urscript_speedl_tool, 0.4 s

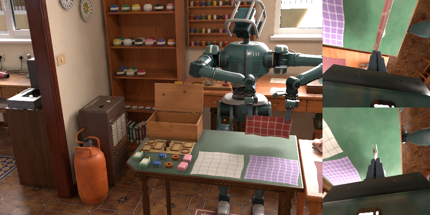R 477 794 1955, 6 100 -2, 33 0 95, 2. L 669 795 1884, -7 100 2, 32 0 95, 2. Base. Camera 1740, -2 35 94, 100 5 0

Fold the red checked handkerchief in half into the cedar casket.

speedl(in_tool([0.109, 0.010, -0.124, 0.00, 0.01, -0.01]), a=5) # right
rq_move(251) # right
speedl(in_tool([0.124, 0.016, -0.111, 0.00, 0.00, 0.00]), a=5) # left
rq_move(253) # left
set_base([0.000, 0.000, 0.000])
